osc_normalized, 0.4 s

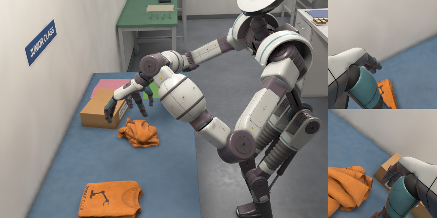R 703 -106 934, 0 1 -100, 100 -6 0, 85, tips 21 6 154, 30 111 155, 6 112 154. L 775 315 1125, 0 0 -100, -100 0 0, 119, tips 22 14 152, 30 -130 154, 6 -130 154. Base. Camera 759 1588 1892, -9 -86 -51, -99 13 -4

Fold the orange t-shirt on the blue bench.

[0.088, 0.235, -0.164, -0.010, -0.006, -0.007, -0.47, 0.000, 0.000, 0.000, 0.000, 0.000, 0.000, 0.000, 0.000, 0.000, 0.000, 0.000, 0.000, 0.000, 0.000, 0.000, -1.00, 0.000, 0.000, 0.000, 0.000, 0.000, 0.000, 0.000, 0.000, 0.000, 0.000, 0.000, 0.000]
